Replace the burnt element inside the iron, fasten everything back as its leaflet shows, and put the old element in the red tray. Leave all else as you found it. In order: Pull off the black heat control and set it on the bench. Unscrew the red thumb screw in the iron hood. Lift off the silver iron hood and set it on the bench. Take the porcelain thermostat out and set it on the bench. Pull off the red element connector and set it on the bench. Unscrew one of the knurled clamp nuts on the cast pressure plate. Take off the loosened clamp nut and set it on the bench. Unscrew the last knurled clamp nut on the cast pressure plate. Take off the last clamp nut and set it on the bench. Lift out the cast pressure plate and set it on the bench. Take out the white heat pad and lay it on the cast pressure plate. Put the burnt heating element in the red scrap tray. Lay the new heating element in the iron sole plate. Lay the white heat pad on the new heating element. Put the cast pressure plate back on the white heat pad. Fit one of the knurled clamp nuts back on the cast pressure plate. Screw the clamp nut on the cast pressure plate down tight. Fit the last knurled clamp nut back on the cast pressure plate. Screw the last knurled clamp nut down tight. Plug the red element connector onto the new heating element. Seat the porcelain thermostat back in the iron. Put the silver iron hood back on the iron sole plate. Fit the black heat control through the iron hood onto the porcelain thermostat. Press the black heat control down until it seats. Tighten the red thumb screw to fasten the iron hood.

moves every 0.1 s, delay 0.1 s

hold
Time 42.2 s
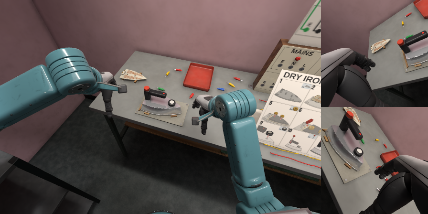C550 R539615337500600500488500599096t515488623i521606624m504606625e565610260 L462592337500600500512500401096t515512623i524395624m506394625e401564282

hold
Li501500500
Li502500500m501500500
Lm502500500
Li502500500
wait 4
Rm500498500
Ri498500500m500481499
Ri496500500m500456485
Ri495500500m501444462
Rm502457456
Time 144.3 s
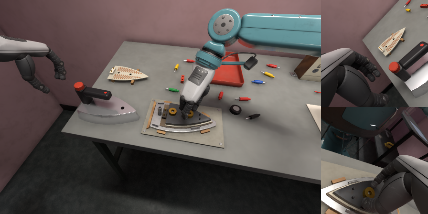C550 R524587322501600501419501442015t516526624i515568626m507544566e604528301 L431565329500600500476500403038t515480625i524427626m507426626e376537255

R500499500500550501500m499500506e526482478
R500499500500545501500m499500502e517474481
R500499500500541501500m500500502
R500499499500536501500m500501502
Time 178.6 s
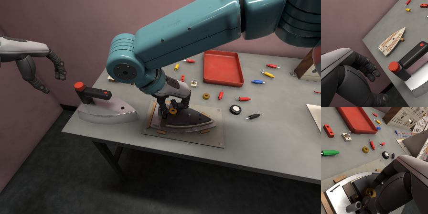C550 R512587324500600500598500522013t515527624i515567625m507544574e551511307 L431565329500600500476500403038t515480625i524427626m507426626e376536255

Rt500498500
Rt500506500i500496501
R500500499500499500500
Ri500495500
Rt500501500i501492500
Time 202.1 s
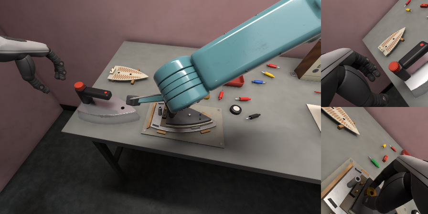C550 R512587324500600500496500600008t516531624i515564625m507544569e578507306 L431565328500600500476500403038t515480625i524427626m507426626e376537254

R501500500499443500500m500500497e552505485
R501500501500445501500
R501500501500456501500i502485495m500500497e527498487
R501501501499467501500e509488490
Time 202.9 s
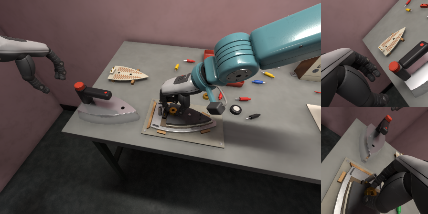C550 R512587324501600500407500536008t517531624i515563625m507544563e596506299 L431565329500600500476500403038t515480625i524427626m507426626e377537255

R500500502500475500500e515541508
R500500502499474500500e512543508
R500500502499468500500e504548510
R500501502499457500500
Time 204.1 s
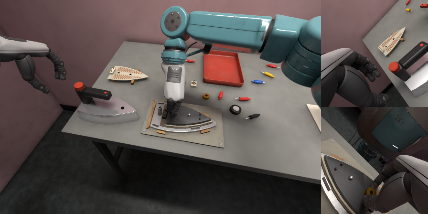C550 R512587324499600500502500400008t517531624i515563625m507545563e568533313 L431565329499600500476500403038t515480625i524427626m507426626e377537255

hold
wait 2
Rt498508498i501492498
Rt500501500i500499500
R499498499500502500500t500499500i500501500
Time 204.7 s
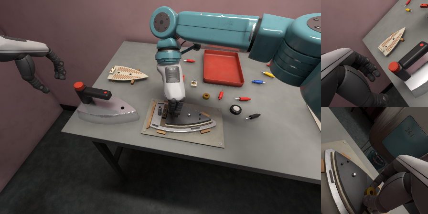C550 R512587324500600500509500400009t517531624i515564625m507545563e565533313 L431565329500600500476500403038t515480625i524427626m507426626e376537255

R499497499500508500500t500498500i500501500
R499497500500526500500t499498500i500502500e520498498
R500499500500545500500t499498500i500502500
R501499500499555500500e549497492
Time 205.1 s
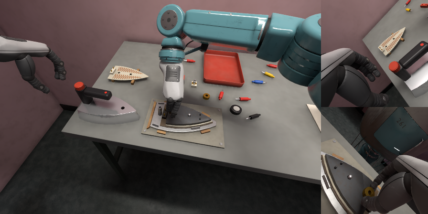C550 R512586324500600501474501404013t517528625i515566625m507545563e574533312 L431565329500600500476500403038t515480625i524427626m507426626e377537255

R501500500499557500500t499498500m500499505
R500499500499557500500t499498500i500501500m500498507e550492484
R500500499500556501500m500498507
R500499499500553501500m500500504e537482481
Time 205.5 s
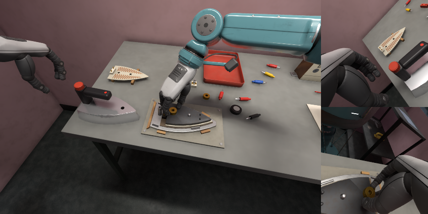C550 R512586324501600501411501453014t516526625i515568625m507543569e594529306 L431565329500600500476500403038t515480625i524427626m507426626e376537255

R500500500500550501500m499501504e524471483
R500500500500544501500m499501504e514464485
R500499499500536501500m500500502
R500499499499531501500m500500502
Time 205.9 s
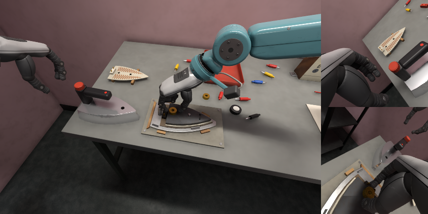C550 R512586324501600501401501516015t516526625i515568625m506543573e601516301 L431565329500600500476500403038t515480625i524427626m507426626e376537255

R500500499499530500500e499484496
R500501499500533500500e501501500 Le500500500
R500500501500536500500
R500499501500537501500
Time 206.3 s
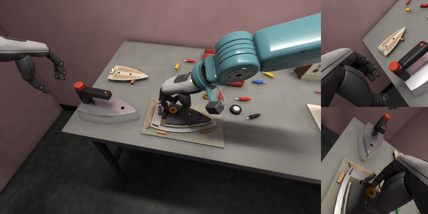C550 R512586324501600500419501559015t516526625i515568625m506543574e600513300 L431565329500600500476500403038t515480625i524427626m507426626e376537255

R499500501501543500500
R499500501501551500500
R499499501501556500500e455496518
R500499500500557500500
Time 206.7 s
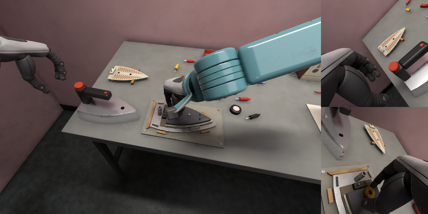C550 R512586324500600500476500597015t516526625i515568625m506543574e588514306 L431565329499600500476500403038t515480625i524427626m507426626e376537255

R500500500500557500500e446498513
R500501500500557499500
R500500500500557499500e452507507
R499500499499557499500e457508504
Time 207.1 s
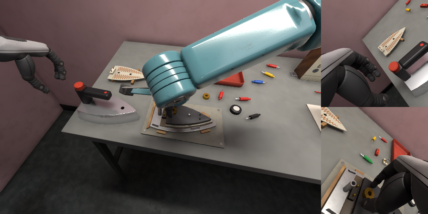C550 R512586324499600500555500583015t516526625i515568625m506543574e567515310 L431565329499600500476500403038t515480625i524427626m507426626e377537255

R500501498499557499500e459496498
R500501499500555499500e462489494
R499499500501538499500e477489494
R499499500500516500500
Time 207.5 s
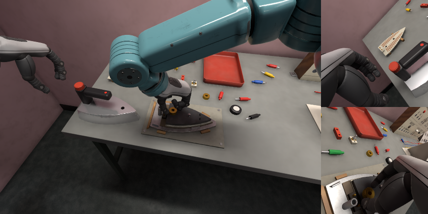C550 R512586324500600500597499525015t516526625i515568625m506543574e553513308 L431565329500600500476500403038t515480625i524427626m507426626e377537255

R500500500
hold
hold
R500502500t499505500i500496500
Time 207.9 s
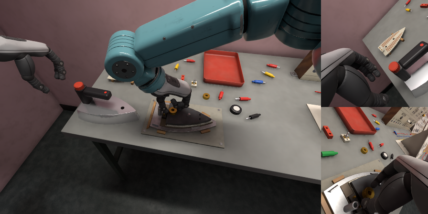C550 R512586324500600500597500522015t516526625i515568625m506543574e552512308 L431565328500600500476500403038t515480625i524427626m507426626e376537255

R501504500500499500500t499506500i500495500
Ri500495500
R500501500t500500499i500495500
R500501500500498500500t500504499i500497499
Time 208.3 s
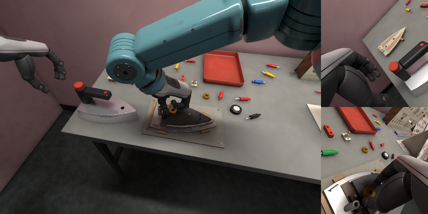C550 R512587324500600500597500523010t515529625i515565626m506543574e552513308 L431565328500600500476500403038t515480625i524427626m507426626e376537255

R500501500500493500500t501510497i501491497m500500498
R500500501500475500500t501516496i502487496m500500497e508491498
R500500501500456500500t501510498i501493498m500500497
R500500500500446500500t500508498m500500497
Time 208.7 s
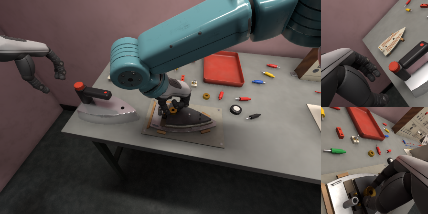C550 R512587324500600500583500555008t515531624i515563625m506543571e556510308 L431565329500600500476500403038t515480625i524427626m507426626e377537255

R500500500500444501500t500509498i501492498m500500497e535486496
R500500500500444501500t501511497i502490497m500500497
R500500500500444500500t501512496i502489496m500500497
R500500500500444500500t501514496i502487496m500500497e550498491
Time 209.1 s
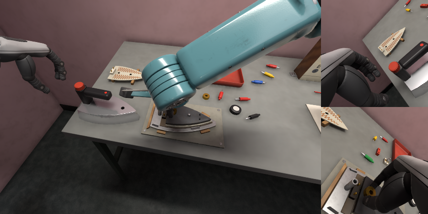C550 R512587324500600500516500599007t516531624i515563625m506544568e573506306 L431565329500600500476500403038t515480625i524427626m507426626e376537255

R500500500500444500500t500515495i502485495m500500497
R500500500500444500500m500500497e551505486
R500500500499445500500m500500497
R500500500500456501500t501514496m500501498e524496487
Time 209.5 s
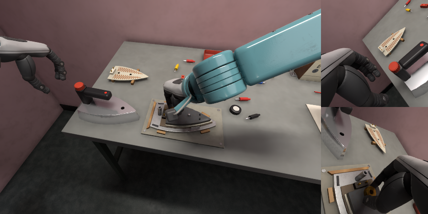C550 R512587324501600500448500585007t515532624i515563625m506544565e589507303 L431565329500600500476500403038t515480625i524427626m507426626e376537255

R500500500500468501500
R500500499499474500500e498484493
R500500500499475500500t500512497i502487497m500501499
R500500500500475500500t500510497i502489497e502502500
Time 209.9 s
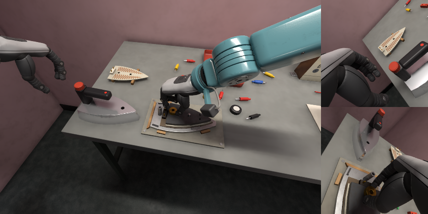C550 R512587324500600500412500547007t515532624i515564625m506545563e594502298 L431565329500600500476500403038t515480625i524427626m507426626e376537255

R499500501500475500500t500508498i502490497e516525505
R500500500500475500500t500507498i502492497e519540509
R500500500500475500500t500507498i501493498e517545508
R500500500500472500500t500506498i501494498m500500501e509546509
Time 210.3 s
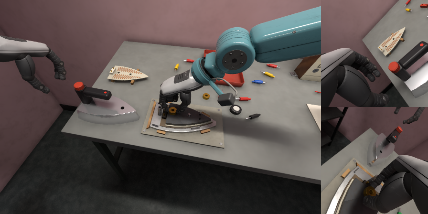C550 R512587324500600500401500513009t515531624i516563625m506545562e600515300 L431565328500600500476500403038t515480625i524427626m507426626e376537254

R500500500500463500500e497546512
R500500500500452500500t500508498i501492498
R500500500500446500500t500509498i501490498
R500500499500444500500t500510497i502488497e459514518
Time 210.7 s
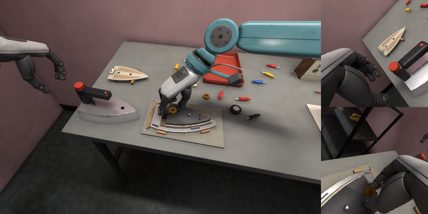C550 R512587324500600500413500451008t516531624i515564625m506545563e594531307 L431565329499600500476500403038t515480625i524427626m507426626e376537254

R500500499500443500500t500512497i502486496
R500500500500443500500t500513496i502485495e448503514
R500500500501443500500t501515496i502485495e448495510
R500500500501445499500
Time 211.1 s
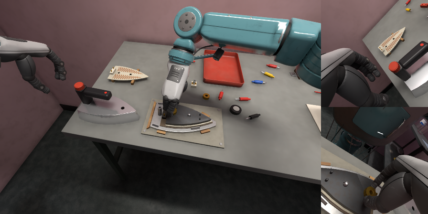C550 R512587324499600499477499403008t515531624i515563625m506545563e573533312 L431565329499600500476500403038t515480625i524427626m507426626e376537255

R500500500501464498500
R500500500501485499500
R501500500501497499500
Rt499513496i502488496
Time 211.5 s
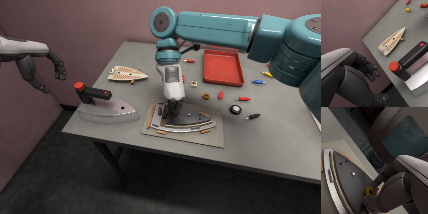C550 R512587324499600499509499400008t516531624i515563625m506545563e565533313 L431565329499600500476500403038t515480625i524427626m507426626e376537255

Rt500511497i502490497m500500499
Rt500506498i501494498
Rt500501500i500499500m500500501
R501499500501501500500t501499500i500501500m500500501
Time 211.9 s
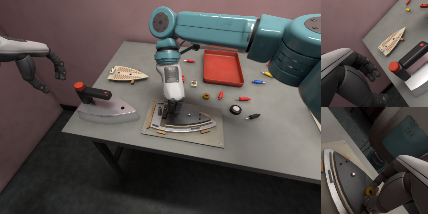C550 R512587324500600500509500400009t515530624i515563625m507545562e565533313 L431565329500600500476500403038t515480625i524427626m507426626e376537255

R501497500500503500500t500499500i500501500
R500497500500514500500t500498500i500502500e511496499
R500498500500534500500t500498500i500502500
R501499500500550500500t500497500i500503500e545497494
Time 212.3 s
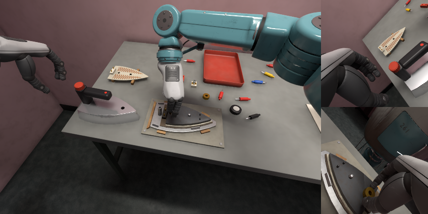C550 R512586324500600500485500401013t515528625i515566625m507545563e571532312 L431565329500600500476500403038t515480625i524427626m507426626e377537255

R501500500500556500500
R500500500500557501500i500501500m500499502e552494486
R500500500500557501500m500499506
R500499500500555501500m500498508e543486481
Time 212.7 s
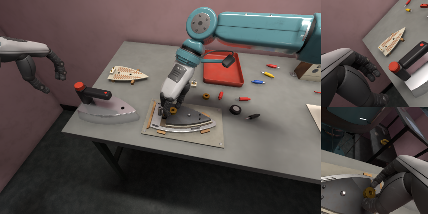C550 R512586324501600500418501443015t515526625i515568625m507544565e592529307 L431565329500600500476500403038t515480625i524427626m507426626e376537255

R500499500500551501500m500499507e532478482
R500500500500547501500m500500505e518466484
R500500500500540501500
R500499499500534501500m500500502
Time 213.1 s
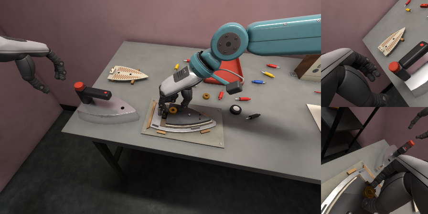C550 R512586324501600500400501508015t515526625i515568625m507543573e600517301 L431565329500600500476500403038t515480625i524427626m507426626e376537255

R500500499500530501500
R500500499500530500500e498485496
R499500499500532500500e502508502 Le500500500
R499500500500535500500e503522507 Le500500500
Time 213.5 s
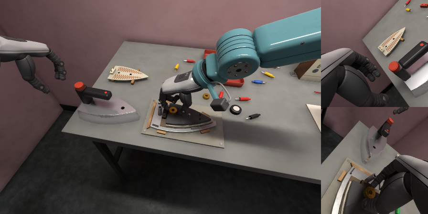C550 R512586323501600500414501550015t515526625i515568625m507543574e600511300 L431565329500600500476500403038t515480625i524427626m507426626e377537255

R500499501500537501500
R500499501501545501500
R499499501501552500500
R499500501500556500500
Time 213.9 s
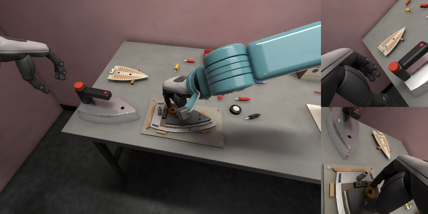C550 R512586324500600500461500592015t515526625i515568625m507543574e592516305 L431565329499600500476500403038t515480625i524427626m507426626e376537255

R499500500500557500500e447497517
R500500500500557499500e443493512
R500500500500557499500e445497508
R500501499500557499500
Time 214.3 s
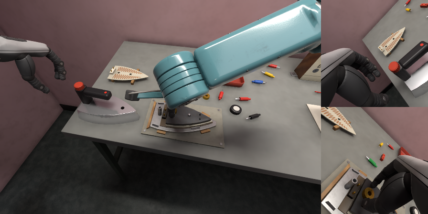C550 R512585324499600500541500591015t515526625i515568625m507543574e571515309 L431565329499600500476500403038t515480625i524427626m507426626e377537255

R500501499499556499500e456503502
R499501499499556499500e460490496
R499500499500553499500e465486493
R499499500500534500500
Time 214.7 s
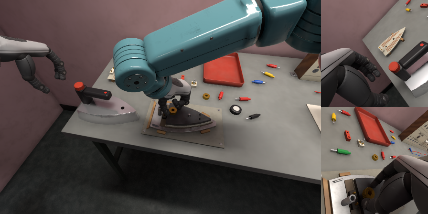C550 R512586324500600500591500542015t515526625i515568625m507543574e558514309 L431565329499600500476500403038t515480625i524427626m507426626e377537255

R500499500500513500500
hold
R500500500
hold
R500501501t500506500i500496500
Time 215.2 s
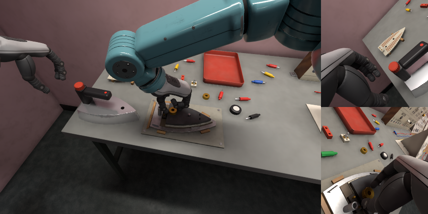C550 R512586324500600500598500522015t515526625i515568625m507543574e553513308 L431565329500600500476500403038t515480625i524427626m507426626e377537255

R500503500500499500500
R500503500i500496500
Rt500500499i500495500
R500501500500499500500t500503499i500498499
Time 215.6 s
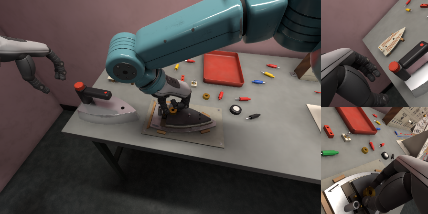C550 R512586324500600500597500523009t515529625i515564626m507543574e553513308 L431565329500600500476500403038t515480625i524427626m507426626e377537255

R500501500500497500500t501510498i501492498m500500498
R500500500500485500500t501516496i502488496m500500497
R500500501500465500500t501517495i502486495e514486497
R501500501500450500500i502485495m500500497
